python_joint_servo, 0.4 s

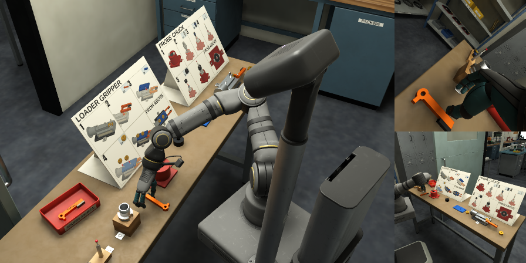R joints 44 62 84 118 -40 43 -48, 351 237 43, 0 0 -100, -21 98 0, 39, tips 12 14 105, 18 65 105, 3 65 105. Torso joints 522. Base. Camera -311 681 1048, 52 -53 -67, -71 -71 1
arm.servo_j([0.762, 1.087, 1.467, 2.067, -0.694, 0.757, -0.836])
arm.gripper.move(0.039)
arm.move_thumb(0.012, 0.014, 0.105)
arm.move_index(0.018, 0.065, 0.105)
arm.move_middle(0.003, 0.065, 0.105)
torso.move(0.522)
base.move(0.000, 0.000, 0.000)

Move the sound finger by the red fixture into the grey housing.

arm.servo_j([0.908, 1.052, 1.507, 2.196, -0.682, 0.712, -0.805])
arm.gripper.move(0.029)
arm.move_thumb(0.013, 0.018, 0.104)
arm.move_index(0.018, 0.060, 0.105)
arm.move_middle(0.003, 0.060, 0.105)
